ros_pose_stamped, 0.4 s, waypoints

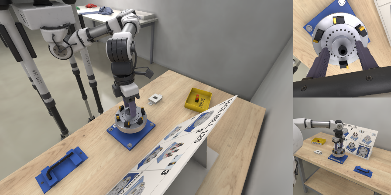R 746 5 941, 11 1 -99, 94 -32 10, 52. Base. Camera 1058 -244 1329, -52 57 -64, 72 69 2
pose: {position: {x: 0.7461, y: 0.0045, z: 0.9413}, orientation: {x: 0.811, y: 0.582, z: 0.049, w: 0.028}}
gripper: {position: 0.0523}
base: {forward: 0.0000, left: 0.0000, turn_left: 0.000}

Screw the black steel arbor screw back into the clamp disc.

pose: {position: {x: 0.7468, y: 0.0048, z: 0.9476}, orientation: {x: 0.621, y: 0.784, z: 0.001, w: 0.001}}
base: {forward: -0.0001, left: 0.0000, turn_left: 0.000}
